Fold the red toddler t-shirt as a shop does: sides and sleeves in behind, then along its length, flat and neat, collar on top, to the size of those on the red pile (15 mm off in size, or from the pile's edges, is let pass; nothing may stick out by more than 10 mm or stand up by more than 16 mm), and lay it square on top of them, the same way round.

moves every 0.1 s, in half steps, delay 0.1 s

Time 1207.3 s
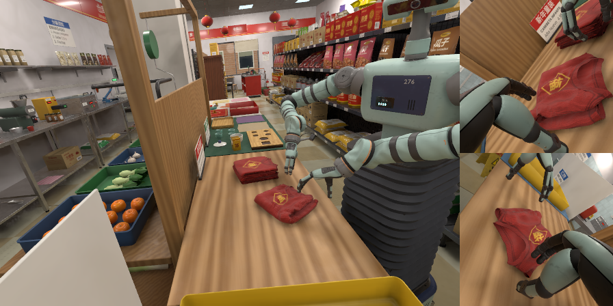C521 R553606456495600495453493412040t513513605i518566605m503565606e576552551 L561603405480598506593521471081t515510603i518411604m504410605e630533341

R498496498t500493500i500507500m500507500 L505498507498494500500t499486501i500515501m500510500
R497498495i500506500 L506498512496490499500t499485501i500515501m500512500
R493498494500500502500 L506498518495486497500t500488500i500511500m500512500
R492500492 L509500523495484495500t500496500i500505500m500511500
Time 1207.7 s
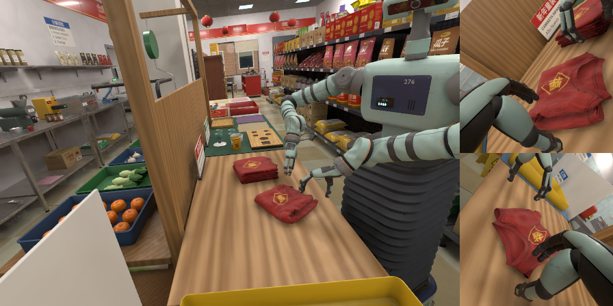C521 R552606455494600495453493412052t513507605i518572605m503572606e576553550 L561603407481598503595519476060t513496605i518426605m504421605e628535343

R490500491498500502500 L509502525495482495500t500496500i500503500m500505500
R490500491 L509504525493480494500t500499500i501500500
R490502491499500504500 L509506523495480497500t500493500i500503500
R492502490 L507508522497480497500t500499500i500501500m500501500
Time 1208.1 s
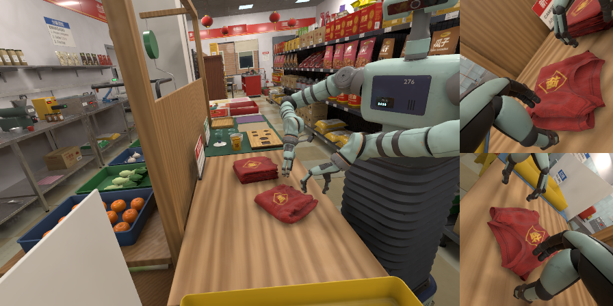C521 R550606453493600494453492412053t513507605i518572605m503572606e575554548 L563604412485599496598515489051t513492605i518430605m504428605e623538349

R492504490498502502500 L505508522497480497500t500496500i500503500m500502500
R492504490498502502500 L506510520497482497500t500502500i500499500m500503500
R492506490 L506512520498484498500e483516531
R492508490499500504500 L504512517500484500500
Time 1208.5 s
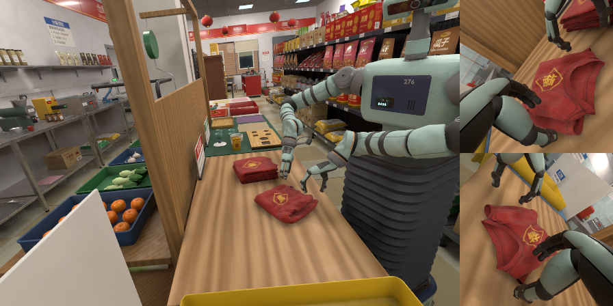C521 R547608451492599493453490412053t513507605i518572605m503572606e575556546 L564607417488599492599512503047t513490605i518431605m504430605e619543356

R494508490497500503500 L502514517500484500500t500501500
R494512490 L501516515500484500500
R494516490500500502500 L503518515500486500500
R498516491 L502518511502488502500
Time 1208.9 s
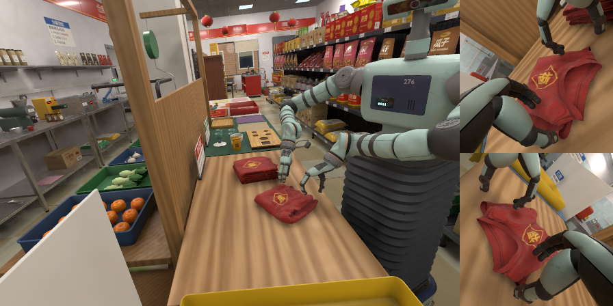C521 R545612449490599492453488412053t513507605i518572605m503572606e575559544 L564611421490599491598512516048t513491605i518430605m504430605e617548362

R499514494500500502500 L501514506502492502500
R501508496 L503508505502496500500
R502502498 L504504501500498500500
R502498498
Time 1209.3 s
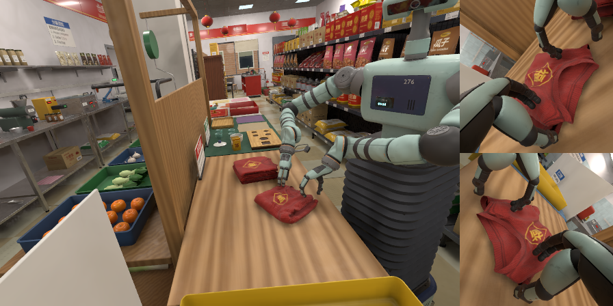C521 R544614448489599492453488412053t513507605i518572605m503572606e575561543 L563614422489599491597512520048t513491605i518430605m504430605e617551364

hold
hold
R502500498 L502500498
R502506498 L500504498502500500500
R502510498 L500510498
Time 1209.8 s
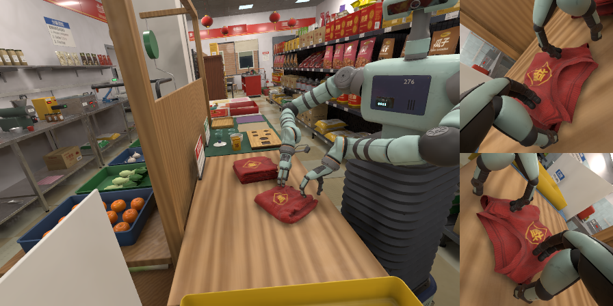C521 R544615448489599492453488412053t513507605i518572605m503572606e575561542 L563615422489599491597512520048t513491605i518430605m504430605e618551364

R502512498500498498500 L502512498
R502514498 L502514498502500498500
R502512498500500498500 L502514498e498500502
R504510499 L502512498
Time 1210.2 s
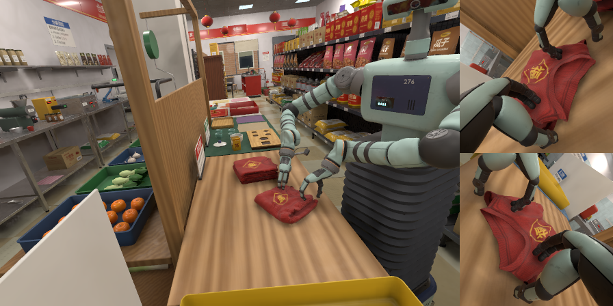C521 R544618448491599492454489412053t513507605i518572605m503572606e576562542 L563618422490599492597511520048t513491605i518430605m504430605e618553364

R502506498 L502506498
R502502500502500500500
hold
R502498498
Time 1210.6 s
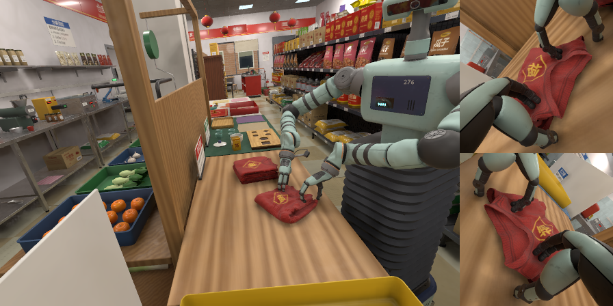C521 R545620448491599493453489412054t513507605i518573605m503573606e576563541 L563620422490599493597511520048t513491605i518430605m504430605e618553365

Rm500500499 Lm499499500
hold
Rm501500500
L502500498
Ri500499500
Rm500499500
hold
Lm500500501
Lm501500501
L502500498
R502500498
R502502498 L502502498
hold
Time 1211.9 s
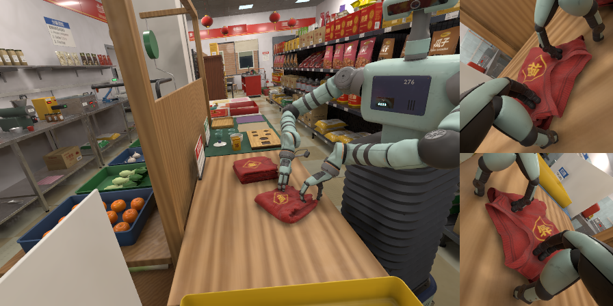C521 R545620448491599493453489412054t513506604i518572605m504572605e576563541 L563620422490599492597512520048t513491605i518430605m504430606e618553365

R502502500
L500504498m500500499
R502504498
Ri500500501
Rm500500501 Li500501499
hold
Lm499500501
Ri501500500 Lt499500499
Rt501500500 L502502498500500500500i500500501
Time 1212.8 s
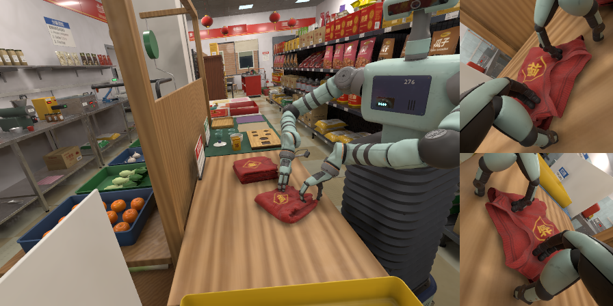C521 R545620447491599493453489412054t512506604i518572606m503573606e576563541 L563620422490599492597511520048t513491604i518430605m503430605e618553365

Ri501500499
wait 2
Lt500500501
hold
Rt501501500m500500499
hold
Rt500505500i500495500m500496500 Lt501496500i500504500m500504500
R499502496t500506500i500494500m500495500 L498504498498500502500t501495500i500505500m500505500
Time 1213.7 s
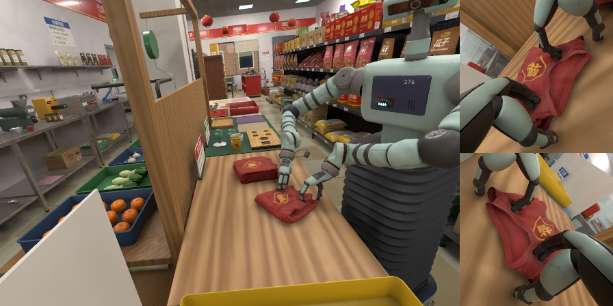C521 R545620448491599493453489412054t512506604i518572605m503572605e576563541 L563620422490599492597511520047t512491604i518431605m503431605e618553365

R497502493 L497504497497500505500i500505500m500505500
R499502494t500505500i500494500m500495500 L497504497497500505500i500505500m500505500
R499502496t500504500i500495500m500496500 L497504497497500503500i500506500m500505500
R499502496500500502500t500504500i500495500m500496500 L495504497497498505500t500495500i500506500m500505500
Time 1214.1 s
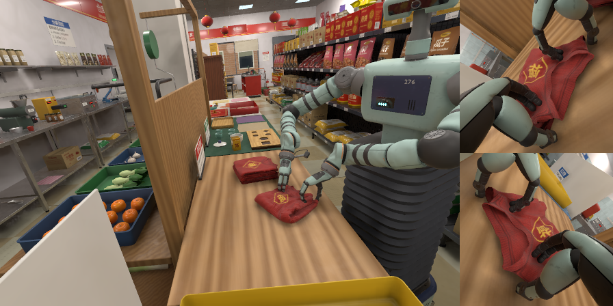C521 R544620446491599492454489412041t513513604i518566605m503566605e575564540 L562620421487599490597514520040t512490604i518438606m503437605e618553365

R499502494498500502500t500504500i500495500m500496500 L495504497496498507500i500506500m500505500
R499504494498500502500t500504500i500495500m500496500 L495504497494500507500t500495500i500506500m500505500
R499504494499500504500t500504500i500496500m500496500 L495504497494500507500t501494500i500506500m500505500
R499504496499500504500i500496500m500496500 L494504499494500507500i500506500m500505500
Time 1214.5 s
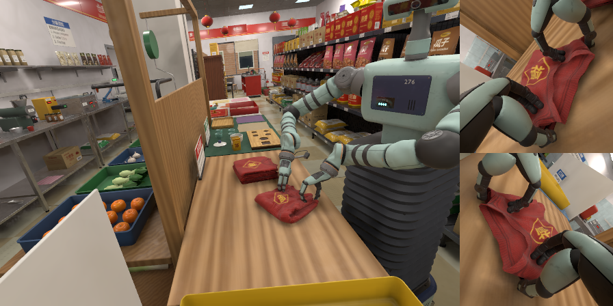C521 R543620445488599490454486412033t512516604i518561605m503561605e576565539 L561619421483598486596519520032t512488604i518445606m503443605e617554367

R497504493497500503500t500504500i500496500 L494504499494500509500t501494500i500507500m500505500
R497504493495500505500t500504500i500496500m500496500 L495504497491500510500t501494500i500507500m500505500
R499504494494500507500t500505500i500496500m500496501 L495504497491500514500t501494500i500507499m500505500
R499504494494500507500i500496500m500496501 L496504499490500516500t501494500i500507499m500505500
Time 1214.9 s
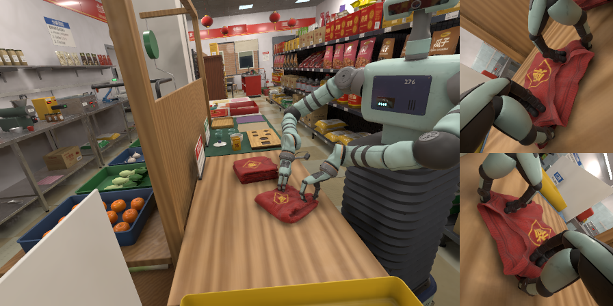C521 R543620444485598488454482413028t512517604i518557605m503558605e577567540 L560619421477596482595526518022t511484604i518451606m503448605e617556368

R499504494494500509500t501505500i500496500m500496500 L496504499489500514500t502494500i500507500m500506500
R499504494491500510500t501505500i500496500m500495500 L495504497492500508500t502494500m500506500
R499504494491500512500t501505500i500496500m500495500 L495502497t502495500i500506499m500506500
R499504494488500516500t501505500i500496500m500495500 L497500497t501495500i500506498m500506499
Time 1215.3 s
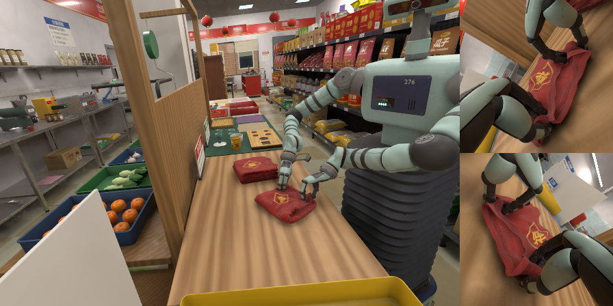C521 R542620443478596482456474414018t512522604i518552605m503552605e580570540 L559619421472593477593532517009t512478604i518458606m503454606e618558370

R501504496486500515500t501505500i500496500m500495500 Lt501495500m500506499
R501502496491500510500t501504500i500496500m500495500 L498500498t501494500m500506499
Rt501505500i500495500m500494500 L500502498t500494500
R499502496t501505500i500495500m500494499 L500502498t500493500
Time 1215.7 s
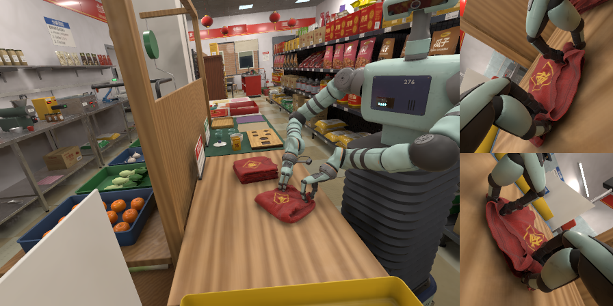C521 R542619442471593477458466416010t512525605i518549606m503548606e585574541 L558619421472593476593533517003t512476605i518461604m503459606e617558370

Rt501506500i500494500m500493499 Lt501490498i499503499m501504498
Rt501501500i500493500m500493499 Lt502481493i498509496m501508496
R500504498i500492498m500492499 Lt503473488i497515492m502511494
R500506498t501506499i500494498m501496498 L500502498t503473489i498516492m502511494
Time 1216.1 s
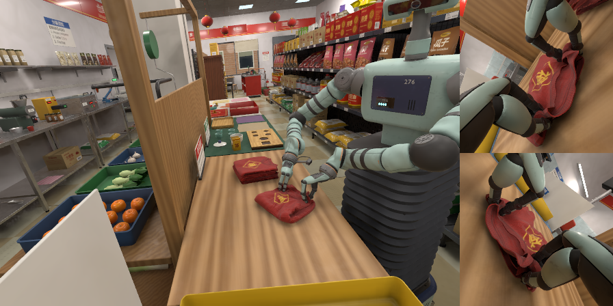C521 R542619442471593476458466416007t512524605i518544606m503544607e585574541 L558620421471593476593533517000t512473605i516461605m502460606e618558370

Rt502517495i499491496m501494496 L500502498
Rt503526491i498487494m501491494
Rt504531488i498484492m501489494 Lt503473489
hold
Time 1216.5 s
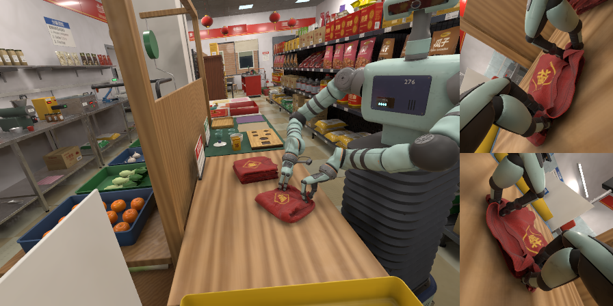C521 R542619442471593476458466416004t512526605i518541605m503543606e585574541 L558620420471593476593533517000t513473605i518461604m503460606e618558370

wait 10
Li497516491
hold
Lt502473488
hold
hold
R498500498 L500500500
R498498498 L500496500
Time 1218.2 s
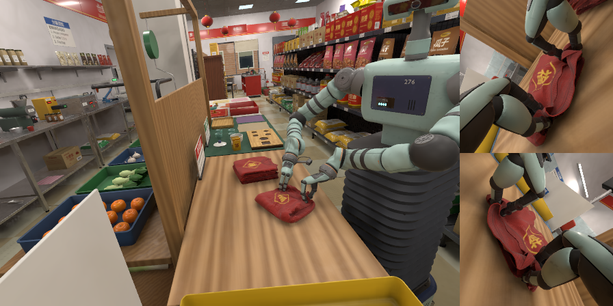C521 R542619442471593476458466416004t512527605i517542605m504544607e585574541 L558620420471593476593533517000t513472605i518461605m503460606e617558370

R498492498 L500492498
R500486498 L500486498
R500484498 L500482498
R500480498t503522492i499487494m500491495 L501482496t501480493i498512494m501507496
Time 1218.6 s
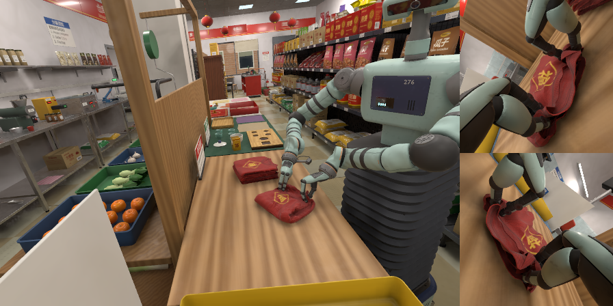C521 R541618442471593477458466416004t512527605i517542606m504544607e584573541 L557618420472593476593533517000t513472605i518460605m503461606e617557369

R500478498t502516495i500491496m500493496 L501480496t501486496i499508497m501505498
R499480496 L500480498502500500500
R499482496502500498500t501516495i497492497 L498480498
R499480496 L497480495502500498500
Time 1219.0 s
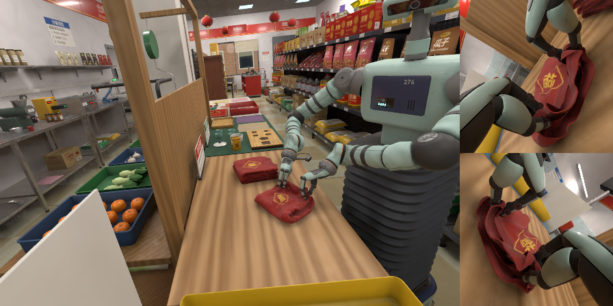C521 R541614441471593477458466416004t513527605i519543606m503544607e582571541 L557614420472593477593533517000t514472605i520461605m504460606e617555368

R499480496502500498500m500493497 L497480495e495480495
R499480496503500497500i499490496 L499482496503500497500
R499482496 L499482496
R497484497503500497500 L499484496502500498500
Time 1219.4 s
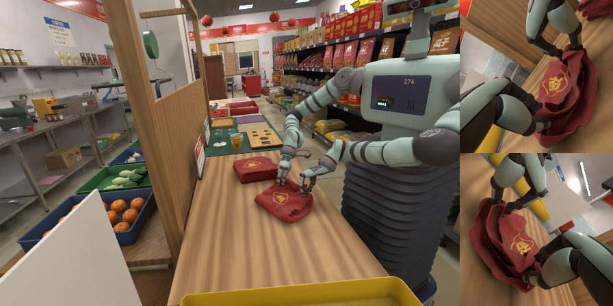C521 R540610440473594478457469415004t512527605i519543606m503544607e579568540 L556610419473594479594530517000t514473605i520461605m504461606e617552366

R498486498m501492496 L498486498502500498500
R498490498 L500490498
R500494498 L502494498500500498500
L502496498
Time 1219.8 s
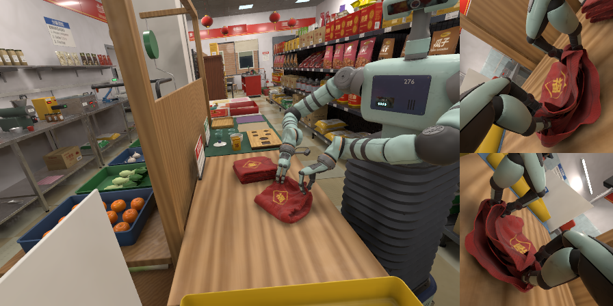C521 R539609440475595479457470415004t513527605i519543606m502544607e578567540 L555609419474595480594529518000t514473605i520461604m504461606e616551366

hold
hold
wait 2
R500492498500500498500 L500492498
R499488496 L499488496
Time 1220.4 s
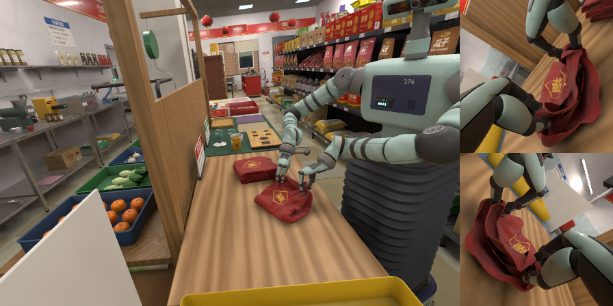C521 R539608440475595479457470415004t513527605i519543606m502544607e577566540 L555608418475595480594529518000t514473605i520461604m504461606e616550365

R497482493 L497484493500500498500
R495478493502500498500 L495478493502500498500
R494474490 L492474492502500498500
R492472490502500498500 L490474490
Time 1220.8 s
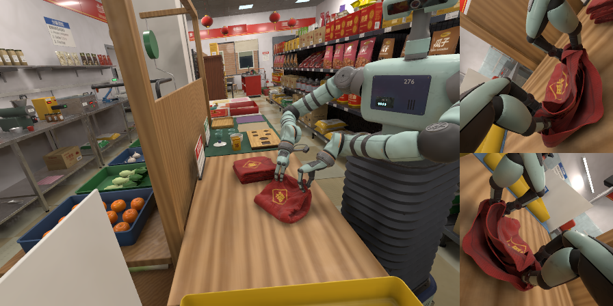C521 R538604438476595481456472415004t513527605i519543606m502544607e575564538 L554604417476595481595527518000t514473605i520461604m504461606e616548364

R492472490503500497500 L491474488500500498500
R490472490 L491474488503500497500e496476491
R490474490502500498500 L490474490e495476493
R490474490502500498500 L490474490e497480493
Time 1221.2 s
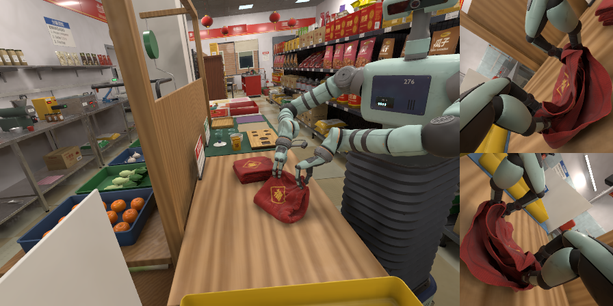C521 R535599436478596482456474414004t513527605i519543606m502544607e571560536 L551599415478596482595525518000t514473605i520461604m504461606e616543362

R491474488 L489474487500500498500
R491474488500500498500 L489476487
R489476487503500497500 L489476487502500498500
R487476487 L489476487502500498500
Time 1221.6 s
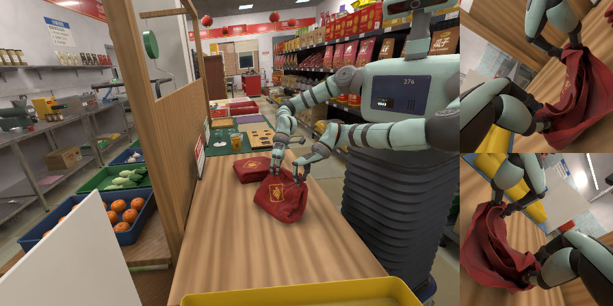C521 R532594434480597484455476414004t513527605i519543606m502544607e568556533 L548594412479596483595524519000t514473605i520461604m504461606e615539360

R487476487 L487476487502500498500
R489476487500502498500 L487478487502500498500
R489476487 L489478487502502498500
R487478487502500498500 L487476485500502498500
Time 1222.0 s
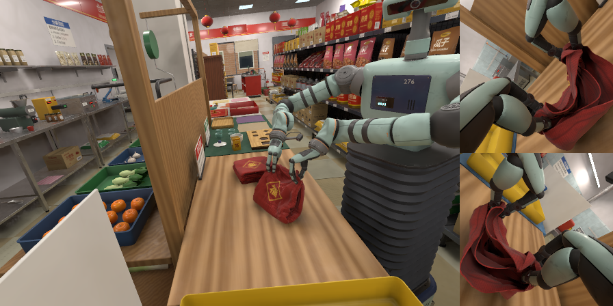C521 R529590431482597484454477414004t513527605i519543606m502544607e565553530 L545590409481597485596522518000t514473605i520461604m504461606e616536359

R487478485502500498500 L485478484500502498500
R489478485502502498500 L487478485502500498500
R489478487502502498500 L487478487502500498500
R489476487502502498500 L487478487502502498500
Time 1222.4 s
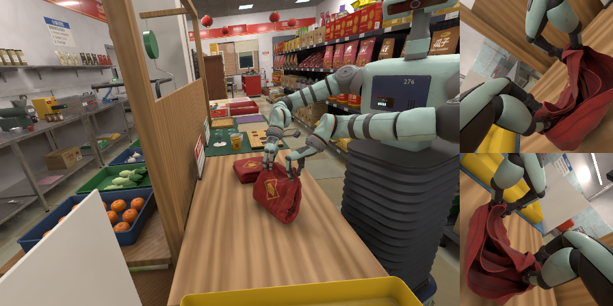C521 R526586428483598486454480414004t513527605i519542606m502544607e563550526 L541586406482597486596520518000t514473605i520461604m504461606e616533358

R491476488 L489478487
R491478488500502498500 L487476485500502498500
R489478487500504498500 L487478485501504496500
R489476487502504498500 L489478485502504498500e499480496
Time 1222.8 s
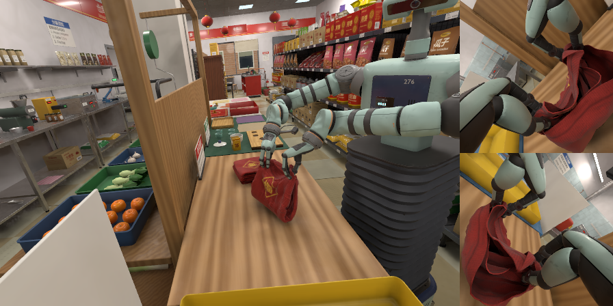C521 R522581425485598488451482415004t513527605i519542606m502543607e561547522 L537581403484598488597518516000t514473605i520461604m504461606e616530356

R491476488502504498500 L487476485502504498500e501482494
R492478488502504498500 L487478485502504498500e501488496
R492478488500504498500 L489480487502504498500
R494482490500504498500 L491482488500504498500
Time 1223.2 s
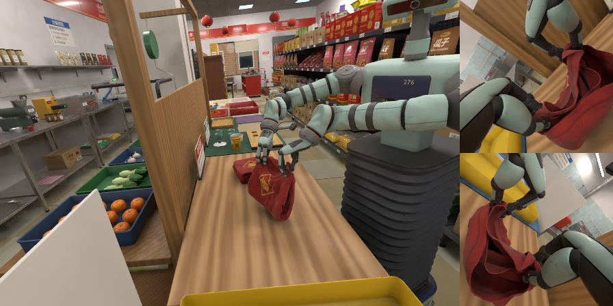C521 R520577423486598489449484416004t513527605i519542606m502543607e559545518 L534578400485598490598516513000t514473605i520461604m504461606e616527355

R494484492500504500500 L494484490500504498500
R497488495500504500500 L497488493
R500492498 L499492496
hold
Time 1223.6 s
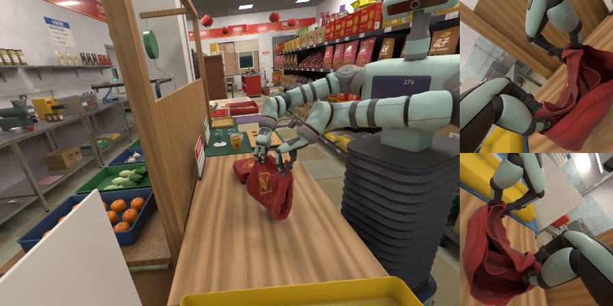C521 R519575422486599490447484417004t512527605i519542606m502543607e558543516 L533576399486598490598515512000t514473605i520461604m504461606e616525355

hold
hold
hold
hold
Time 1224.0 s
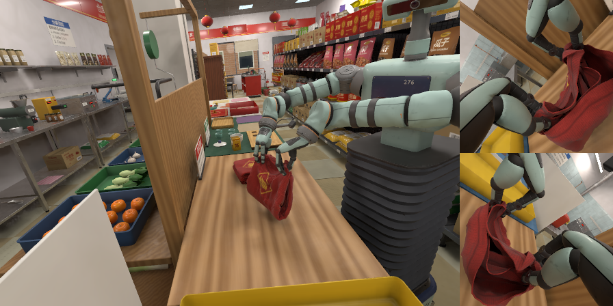C521 R519575422486599490447484417004t512527605i519542606m502543607e558543516 L533576399486598490598515512000t514473605i520461604m504461606e616525355

hold
hold
hold
hold
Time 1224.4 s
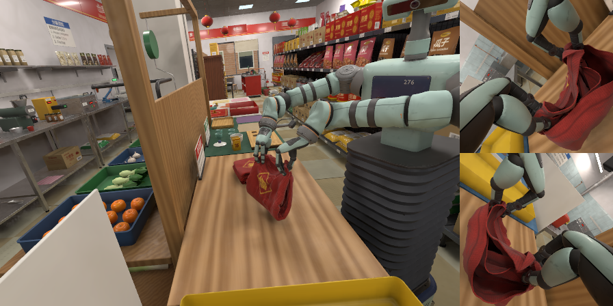C521 R519576422486599490447484417004t512527605i519542606m502543607e558543516 L533576399486598490598515512000t514473605i520461604m504461606e616525355

hold
hold
R502490498 L502492498500502500500
R500484498502502498500 L499486496500504500500
R500480498502506498500 L497480493500506498500
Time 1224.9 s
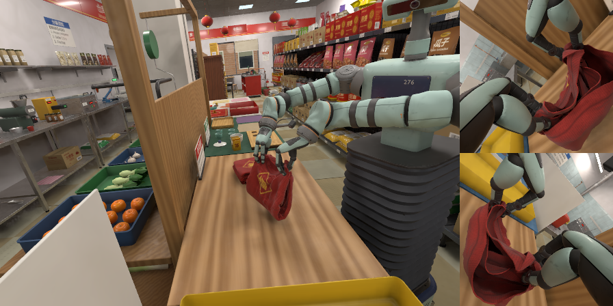C521 R519575421486599490446484417004t512527605i519542606m502543607e558542515 L533575398486598490598515511000t514473605i520461604m504461606e617525354

R501476496502508498500 L497474493502506498500
R499470496502508498500 L496470491502508498500
R497466497500508498500 L494468488500508498500
R498468498500506498500 L494470488500508498500
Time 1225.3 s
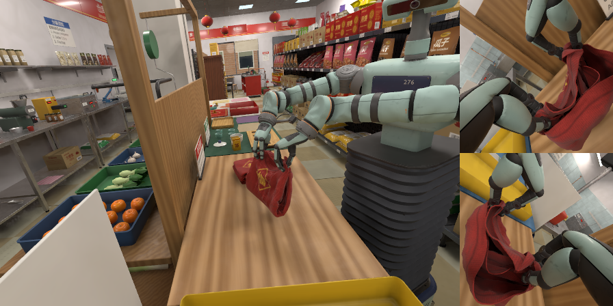C521 R518569421487599493441487420004t512527605i519542606m502543607e557539513 L531569396487599492599514505000t514473605i520461604m504461606e618522353

R500472498502506498500 L496472491500508498500
R501478496502506500500 L497476493500506498500
R501482496500504500500 L499482496
L500490498
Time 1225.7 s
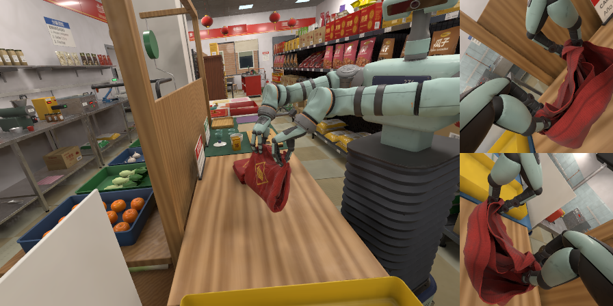C521 R517565420488599494438488422004t512527605i519542606m502543607e556536512 L530565395488599493599512501000t514473605i520461604m504461606e618520353

hold
hold
hold
R502496500 B500499498
B501492489
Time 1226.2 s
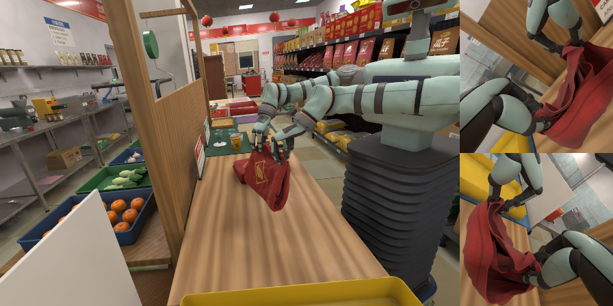C521 R517564420488599494438488423004t512527605i519542606m502543607e556536512 L529565395488599493599512501000t514473605i520461604m504461606e618519353

B503480473
L498498508 B505467457
B507458445
B507453438
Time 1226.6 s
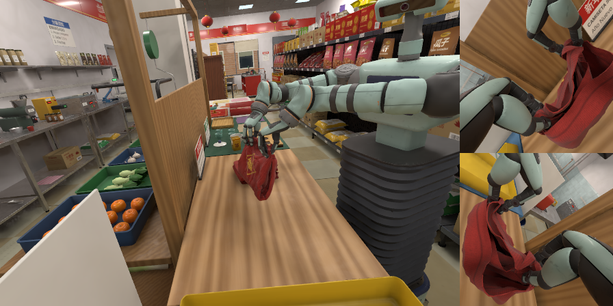C521 R505564455487599496427488433004t512527605i519542606m502543607e557536536 L514565428487599495598512486000t514473605i520461604m504461606e598520371

B507454438
B506458443
R513490489 B505466454
L511494486502502500500 B503478470
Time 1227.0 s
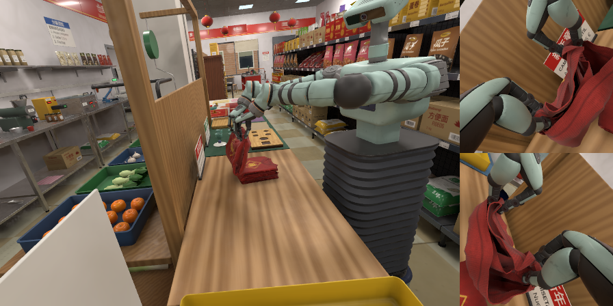C521 R498564494487599497418487444004t511527605i519542606m502543607e562536569 L502565466487599496595512472000t514473605i520461604m504461606e576519399

B501491487
hold
hold
hold
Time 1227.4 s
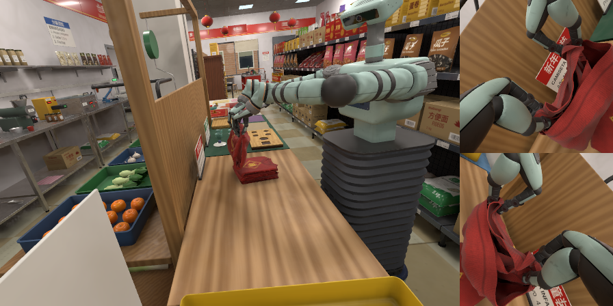C521 R498564497487599498417488446004t511527605i519542606m502544607e563536573 L502565469487599498594512469000t514473605i520461604m504461606e573520402

L500496508
hold
hold
hold
